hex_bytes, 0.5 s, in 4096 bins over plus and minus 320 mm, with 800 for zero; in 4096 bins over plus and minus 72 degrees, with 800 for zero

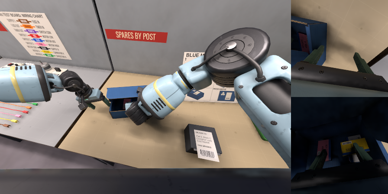R -49 454 362, -9 65 76, 99 0 12, 80. L -261 457 342, 21 97 12, -98 22 -3, 90. Base. Head 0 48. Camera 508, 0 74 67, 100 0 0

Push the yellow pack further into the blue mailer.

7FE7FC83180080080046D8008008008008008002E2800800800800800
